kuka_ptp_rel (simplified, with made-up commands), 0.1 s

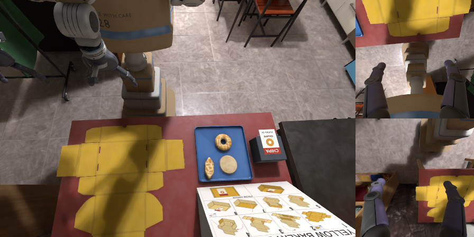R joints 138 47 -116 121 -84 32 69, 323 -324 271, 0 0 -100, 0 100 0, 126, tips 0 -74 146, 0 74 147. L joints 135 -12 -110 80 -68 48 -87, 347 -1 300, 0 0 -100, 0 -100 0, 126, tips 0 75 146, 0 -74 147. Torso joints 569. Base. Camera 679 195 800, -37 5 -93, 1 100 5

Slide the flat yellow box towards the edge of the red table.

R: PTP_REL {A1 0.08, A2 -0.01, A3 0.10, A4 0.21, A5 0.01, A6 0.06, A7 0.23}
L: PTP_REL {A1 0.03, A2 0.20, A3 0.18, A4 0.33, A5 -0.03, A6 -0.15, A7 0.17}
SET_base({forward 3.5, left -12.9, turn_left 0.60})
